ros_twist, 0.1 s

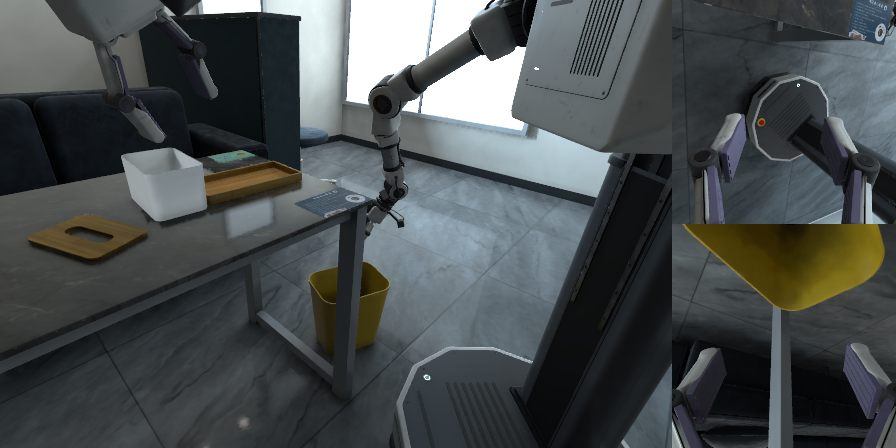R 346 -574 490, 48 -8 -87, 14 99 -1, 90. L 628 177 1036, -17 -48 -86, -56 -67 49, 60. Camera 479 547 1096, -3 -89 -45, -100 2 4

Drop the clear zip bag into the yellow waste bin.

right_twist: {linear: {x: -0.060, y: -0.033, z: 0.202}, angular: {x: 0.03, y: 0.02, z: 0.16}}
right_gripper: {position: 0.096}
left_twist: {linear: {x: 0.000, y: 0.000, z: 0.000}, angular: {x: 0.00, y: 0.00, z: 0.00}}
left_gripper: {position: 0.060}
